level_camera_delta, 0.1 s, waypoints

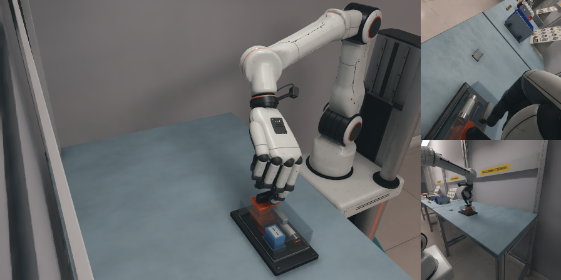R 156 586 694, -19 98 -9, 43 0 -90, 22, tips 21 37 176, 21 97 178, 9 62 105, -14 57 94, -31 56 83. Base. Camera 702, 2 54 84, 100 -3 0

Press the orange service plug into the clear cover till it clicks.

R501428500500500500522t500485500i500515500m500500499r500500499l500500501 B501500500
